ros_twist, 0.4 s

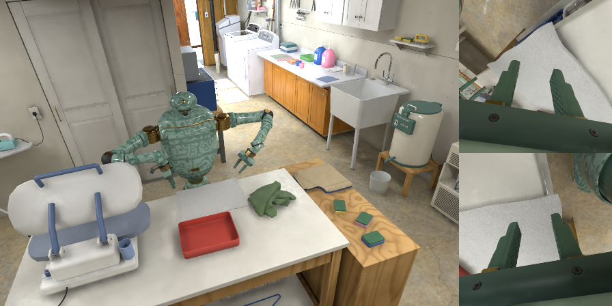R 335 -159 84, 12 21 -97, -99 1 -13, 40. L 317 263 88, -1 -67 -74, 79 45 -41, 40. Base. Camera 1869 -99 1162, -84 17 -51, 25 97 -8

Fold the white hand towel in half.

right_twist: {linear: {x: 0.059, y: 0.016, z: 0.016}, angular: {x: -0.11, y: 0.09, z: 0.28}}
right_gripper: {position: 0.108}
left_twist: {linear: {x: 0.007, y: -0.035, z: 0.019}, angular: {x: 0.19, y: -0.29, z: -0.37}}
left_gripper: {position: 0.108}
cmd_vel: {linear: {x: 0.000, y: 0.000}, angular: {z: 0.000}}
